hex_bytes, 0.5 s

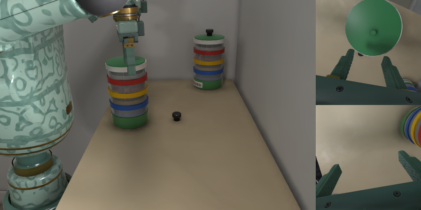R -86 225 800, 1 100 0, -17 0 98, 110. L -84 190 1008, 0 100 0, -8 0 100, 54. Base. Camera 1324, -1 40 92, 100 4 0

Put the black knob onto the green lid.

80080080080080080000E315780A9B7FC801698837800800800
